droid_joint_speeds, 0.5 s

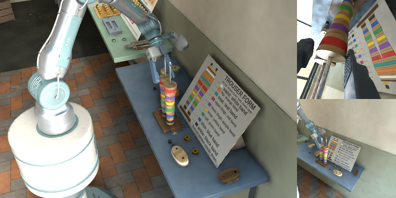R joints -16 25 110 -49 61 128, 544 -25 221, 12 -66 -74, 98 17 1, 63. Torso joints 109. Base. Camera -8 -1138 1041, 29 74 -60, 92 -39 -4

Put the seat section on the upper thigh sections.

[-0.23, -0.03, -0.18, 0.26, -0.17, -0.53, 0.30, 0.000, 0.000, 0.000, 0.000]
